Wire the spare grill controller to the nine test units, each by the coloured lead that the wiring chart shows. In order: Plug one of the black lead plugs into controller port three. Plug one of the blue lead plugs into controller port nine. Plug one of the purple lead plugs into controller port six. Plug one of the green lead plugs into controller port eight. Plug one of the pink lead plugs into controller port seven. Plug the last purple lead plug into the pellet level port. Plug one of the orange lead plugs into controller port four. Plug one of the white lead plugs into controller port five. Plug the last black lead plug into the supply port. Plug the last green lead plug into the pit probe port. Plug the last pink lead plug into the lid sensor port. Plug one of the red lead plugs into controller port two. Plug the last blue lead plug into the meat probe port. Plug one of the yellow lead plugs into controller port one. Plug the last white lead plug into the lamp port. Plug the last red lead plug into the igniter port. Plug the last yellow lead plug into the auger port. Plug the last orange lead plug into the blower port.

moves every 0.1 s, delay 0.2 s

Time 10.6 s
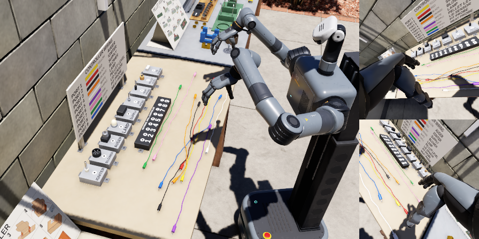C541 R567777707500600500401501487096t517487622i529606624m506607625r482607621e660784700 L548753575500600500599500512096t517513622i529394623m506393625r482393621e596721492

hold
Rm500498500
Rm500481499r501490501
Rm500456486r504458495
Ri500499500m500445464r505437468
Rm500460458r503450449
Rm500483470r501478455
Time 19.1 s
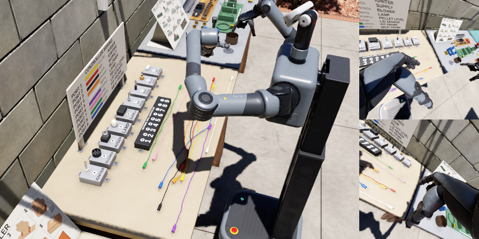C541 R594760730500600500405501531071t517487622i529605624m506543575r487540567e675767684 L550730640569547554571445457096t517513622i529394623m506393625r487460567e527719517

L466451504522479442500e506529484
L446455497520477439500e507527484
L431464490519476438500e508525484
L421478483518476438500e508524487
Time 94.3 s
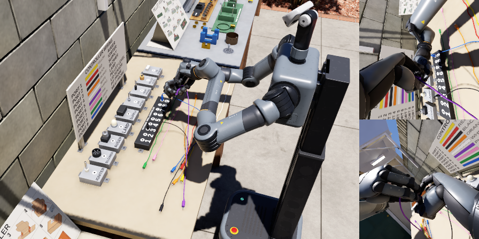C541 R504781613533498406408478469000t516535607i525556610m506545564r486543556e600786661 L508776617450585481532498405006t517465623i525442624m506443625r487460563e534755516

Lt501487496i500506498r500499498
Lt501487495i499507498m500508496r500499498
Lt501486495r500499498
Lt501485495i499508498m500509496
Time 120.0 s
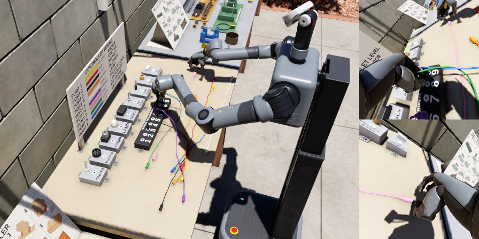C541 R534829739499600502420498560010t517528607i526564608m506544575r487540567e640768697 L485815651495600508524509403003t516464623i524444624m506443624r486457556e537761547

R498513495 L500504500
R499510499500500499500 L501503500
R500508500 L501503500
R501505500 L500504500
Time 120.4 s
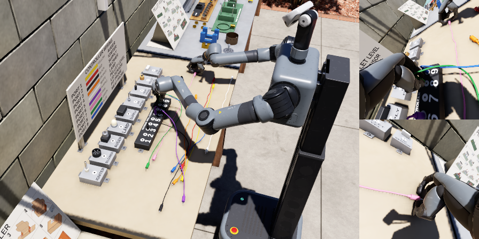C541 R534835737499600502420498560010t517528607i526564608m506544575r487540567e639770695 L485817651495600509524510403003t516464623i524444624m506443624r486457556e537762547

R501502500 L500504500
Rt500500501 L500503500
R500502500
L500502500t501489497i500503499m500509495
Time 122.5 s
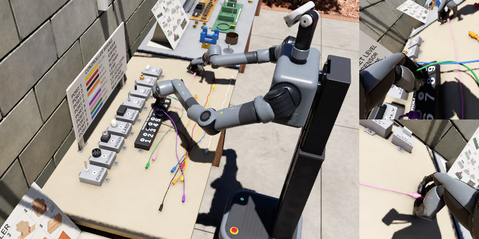C541 R534837736500600502420498560009t517529608i526565609m506544575r487540567e638771694 L485821651494599510524511404001t517461622i524444624m506443624r486457556e539764548

Ri499495500
Ri499495500
Rt500501500i499495500
Rt500499499i500499499
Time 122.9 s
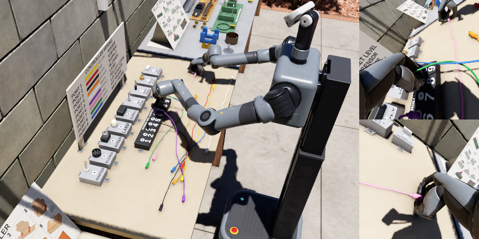C541 R534837736500600502420498560003t517532607i525559609m506544575r487540567e638771694 L485821651494599510524511404001t517461622i524444624m506443624r486457556e538764548

Rt501501499i500498498m500500498r500500498
Rt501502499m500500497r500500497
Rt501504499i500497499m500500497r500500497
Rm500500497r500500497
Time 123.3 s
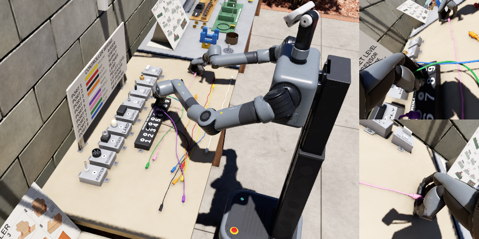C541 R534837736500600502420498560002t517532607i525557608m506544573r487540566e638771694 L485821651494599510524511404001t517461622i524444624m506443624r486457556e538764548

R498503501i500497499m500500497r500500497
Ri500496499m500500497r500500497
Rm500500497r500500497
Rm500500497r500501498
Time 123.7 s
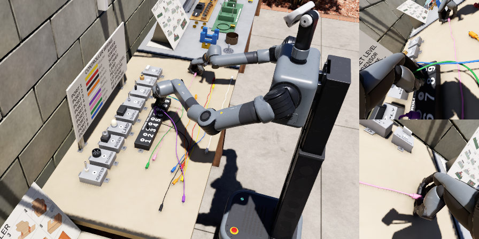C541 R534837736500600502420498560001t518533607i525557608m506544569r487540562e638771694 L485821651494599510524511404001t517461622i524444624m506443624r486457556e538764548

hold
hold
R498499501499500500500t501506498i500494497r500501499 L499507499500500499500t501489496i500505498m500506497
R498494501t501510496i499491495m500500499 L499502500500500500500t500501500i500501500m500501500e498499496
R498485502497498501500m500501498r500501498 L499502501i500499500m500499500
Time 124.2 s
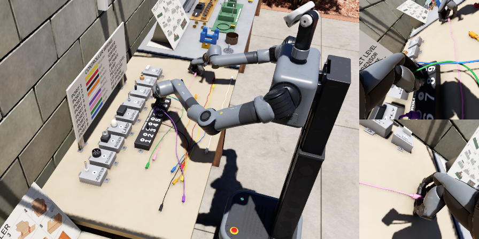C541 R534837736499600502420498560001t517532607i525556609m506544566r487541559e638771694 L485821651494599510524511404001t517461622i524444624m506443624r486457556e538764548

R499477500493496502500t501511496i499490495 L500502500t500501500i500499500m500499500
R499473494489494503500t502511496 L500499499t500501500i500498500m500498500
R496472486487493504500m500500499 L500496500t500502500i500497500m500497500
R493474476486492504500 L500490500t500509500i501491500m500491500r500502504
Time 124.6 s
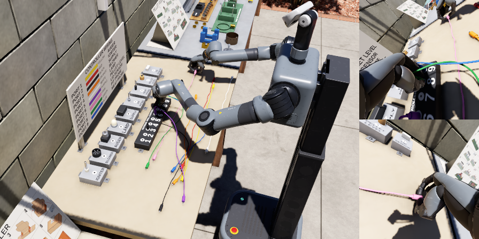C541 R534831737498600496418501558000t516534607i525555609m506545564r486542557e640768697 L485821651494599510524511404005t517464623i524443624m506441624r486457556e538764547

R492477468485491504500 L499483500t500508501i501491501m500491500r500501505
R492478465484491505500 L499476499m500495500r500501505
R491478464483491505500 L500471500t500503501i500498500r500501506
R491479464484491504500 L501469500
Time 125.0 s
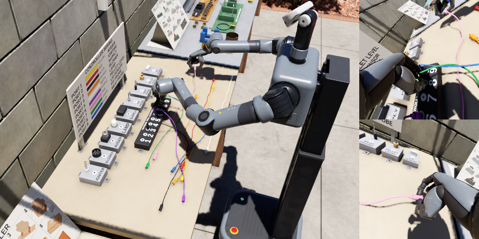C541 R531820726494597476412507547000t515534607i525555609m506545564r486542557e642762700 L485817651494599510524511404020t517471623i525435624m506433624r487458559e537762546

R490479464484490504500 L501467500r500501504
R490479464484491505500 L502467498500500501500
R490479464484491505500 L503468494499499503500
R490479464484491505500 L507469491498499504500
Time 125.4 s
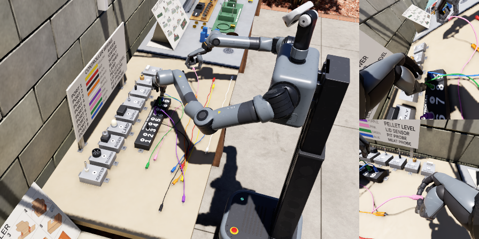C541 R527811710493588452406511532000t515534607i525555609m506545564r486542557e640762700 L485804651494599510524511404025t517474624i525433624m506432624r487459565e534759544

R490480463484491504500 L510470488497499505500e493490484
R489482461484491504500 L511471487496499506500
R488485458484491505500t504510496i499490494 L511472487496499507500
R487488456484491505500 L511472486497499507500
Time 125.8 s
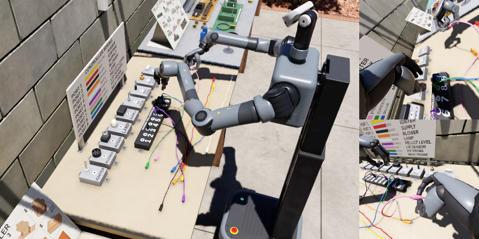C541 R523801693496573432402510517000t515534607i525555609m506545564r486542557e636765698 L487790647488599507525510404025t517474624i525433624m506432624r487460566e532755538

R488490454484491504500 L511472486497499507500
R487490452484491504500 L511473486496499507500
R487491452484491505500e480514486 L512475485496499507500
R486490452484491505500 L514479483495499508500
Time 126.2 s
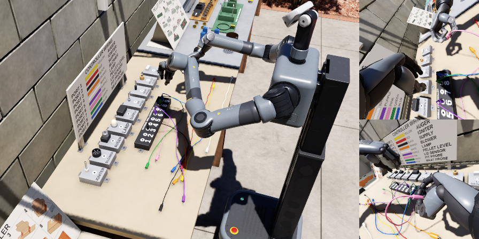C541 R518795673502555416400506502000t516534607i525555609m506545564r486542557e629772694 L492778641477597502525508404025t517474624i525433624m506432624r487460566e530752531

R486491452484491505500 L515483482495498510500
R487491451484491504500 L516486480495498510500
R487490451485491504500 L516488479495498510500
R486490451485492505500 L517488479494498510500
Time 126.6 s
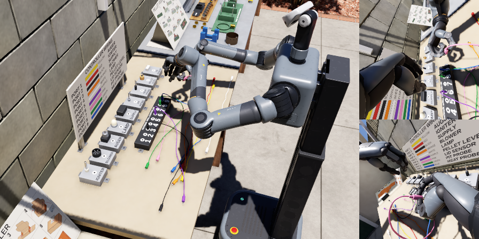C541 R513790651512533406401498487000t516534607i525555609m506545564r486542557e620778686 L497768634465593495527505404025t517474624i525433624m506432624r487460566e529748526

R486491451484492505500 L517489480494498510500
R487491453485492504500 L516489481495499510500
R488492457487492504500 L514490482495499509500
R491494467490494503500 L511492486496499507500
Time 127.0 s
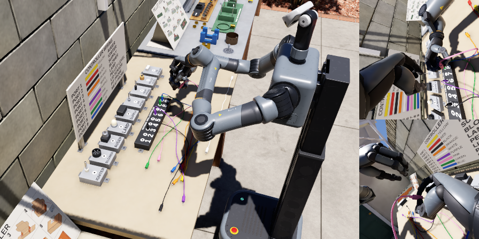C541 R508785629523512403404487475000t516534607i525555609m506545564r486542557e609783675 L504763624451586487529502404025t517474624i525433624m506432624r487460566e529746521

R494496479493497502500 L507495491498499505500
R498498491497499501500 L504498496
R500499498
Rt505510495 L501500501499500500500
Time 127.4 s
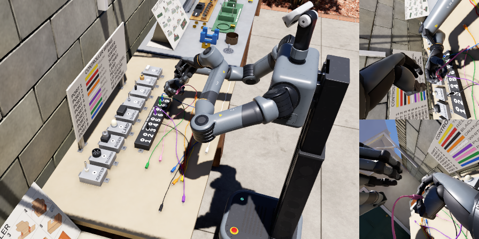C541 R504782615532499405407480469000t516534607i525555609m506545564r486542557e600785665 L508759618442580482530500405025t517474624i525433624m506432624r487460566e529744518

hold
hold
hold
hold
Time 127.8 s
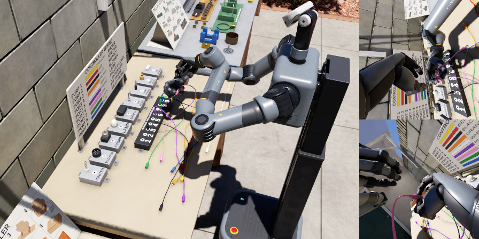C541 R504781613532497405407478469000t517534607i525555609m506545564r486542557e600785664 L509759618441579481530500405025t517474624i525433624m506432624r487460566e529744518

hold
hold
hold
hold
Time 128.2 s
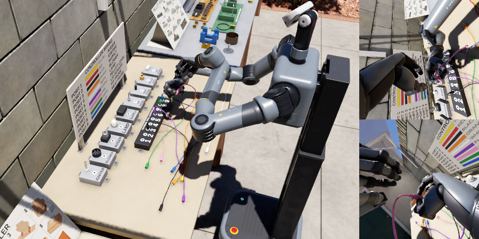C541 R504782613532497405407479469000t517534607i525555609m506545564r486542557e600785664 L509759618441579481530500405025t517474624i525433624m506432624r487460566e529744518

hold
L499506500500499499500
L498513500
L497520500499499498500
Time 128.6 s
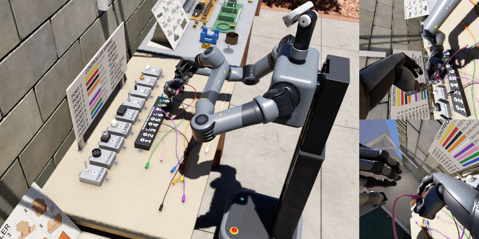C541 R504782613532497405407479469000t517534607i525555609m506545564r486542557e600785664 L509759618441579481530500405025t517474624i525433624m506432624r487460566e529744518

L496524500498499498500
L497525501499499498500e502505499
L499522501499499499500e502505498
L500516500
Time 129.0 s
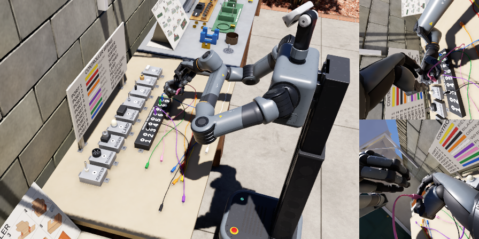C541 R504782613532497405407479469000t517534607i525555609m506545564r486542557e600785664 L508767618444580479532497405025t517474624i525433624m506432624r487460566e530747518

L502512500
L502509500
L502507500
hold
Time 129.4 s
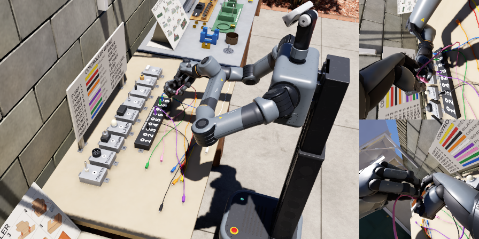C541 R504782613532497405407479469000t517534607i525555609m506545564r486542557e600785664 L508774618445580478533496406025t517474624i525433624m506432624r487460566e531750517

hold
hold
Lt500494500i500504500m500505500
hold
Lt500494500i500504500m500505500
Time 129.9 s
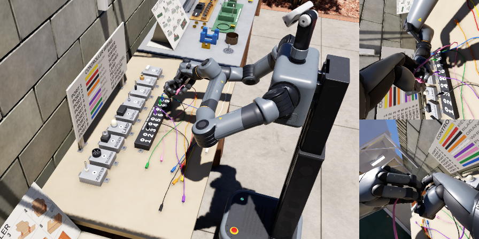C541 R504782613532497405407479469000t517534607i525555609m506545564r486542557e600785664 L508776618445580478533496406025t517474624i525433624m506432624r487460566e531750517

Lt500495500i500504500m500505500
Lt500495500i500504500m500505500
Lt500500499i500504500m500505500
Lt500501499i500504500m500505500
